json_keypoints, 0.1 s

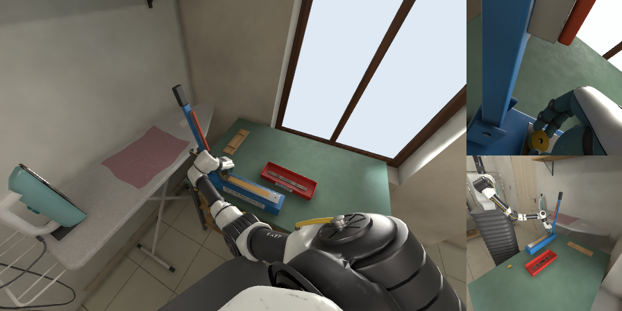R 543 -294 97, 0 0 -100, 34 -94 0, 20, tips 15 29 125, 25 64 126, 5 64 125, -10 43 56, -22 42 51. Base. Head -33 46. Camera 61 -46 793, 58 -37 -72, -54 -84 0
{"arm": {"points": [542.1, -293.6, 216.5, 535.7, -274.9, 96.4, 549.4, -312.6, 96.6], "thumb": [15.2, 28.7, 124.6], "index": [24.6, 63.6, 125.8], "middle": [5.4, 64.0, 125.2], "ring": [-9.7, 42.9, 56.1], "little": [-21.8, 41.6, 50.5]}, "base": [0.0, 0.0, 0.000], "head": [-0.569, 0.808]}

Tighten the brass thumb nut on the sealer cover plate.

{"arm": {"points": [542.1, -294.2, 216.7, 530.9, -274.8, 96.7, 554.1, -313.4, 96.7], "thumb": [15.2, 25.7, 124.6], "index": [24.6, 67.6, 125.8], "middle": [5.4, 68.0, 125.2], "ring": [-9.9, 42.3, 56.5], "little": [-21.2, 40.8, 50.9]}, "base": [-0.2, 0.0, 0.000]}
